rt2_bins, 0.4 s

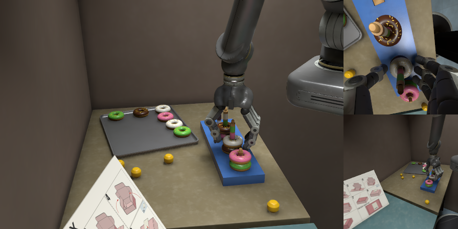R 297 195 76, 0 -1 -100, -93 -38 1, 69, tips 0 -46 175, 30 44 178, 0 46 178, -30 44 178. Camera -207 1144 629, 56 -72 -40, -80 -60 -3

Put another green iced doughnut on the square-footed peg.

0 128 128 136 128 128 128 136 128 128 128 128 128 128 128 128 128 128 128 128
